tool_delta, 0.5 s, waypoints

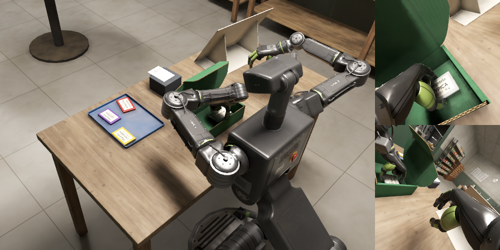R 372 962 1431, -33 94 4, -94 -33 8, 30, tips 15 24 125, 24 69 125, 6 70 125, -10 40 67, -21 39 60. L 201 1091 1237, 6 100 4, 70 -1 -72, 38, tips 16 -10 124, 14 -82 125, 6 -45 62, -10 -43 56, -22 -41 51. Base. Camera 1921, 3 69 72, 100 -5 0

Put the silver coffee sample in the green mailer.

R501500499500500500501t500500500i500500500m500500500r500500500l501500500 L498500518501500500485t501485498i502515498m500500500r500500500l500500501 B500500500
